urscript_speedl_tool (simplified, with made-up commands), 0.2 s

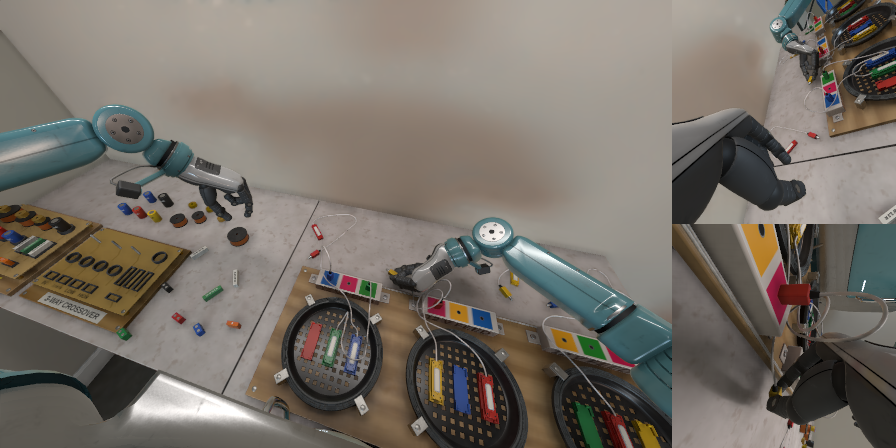R 154 505 285, -52 72 46, -66 1 -76, 0, tips 15 37 124, 16 59 126, 6 44 68. L -220 355 350, 0 100 0, -97 0 -25, 14, tips 15 -26 124, 15 -67 126, 6 -44 74. Base. Head 16 48. Camera 524, 0 74 67, 100 0 0

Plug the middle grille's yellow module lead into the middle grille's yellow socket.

right: speedl(in_tool([-0.036, -0.007, -0.065, 0.34, 0.43, 0.41]), a=5)
right: rq_move(255)
right: set_thumb([-0.001, -0.029, 0.009])
right: set_index([-0.006, 0.029, 0.010])
right: set_middle([0.000, 0.000, -0.009])
left: speedl(in_tool([0.000, 0.000, 0.000, 0.00, 0.00, 0.00]), a=5)
left: rq_move(220)
left: set_thumb([0.000, 0.000, 0.000])
left: set_index([0.000, 0.000, 0.000])
left: set_middle([0.000, 0.000, 0.000])
set_base([0.000, 0.000, 0.00])
set_head([0.00, 0.00])
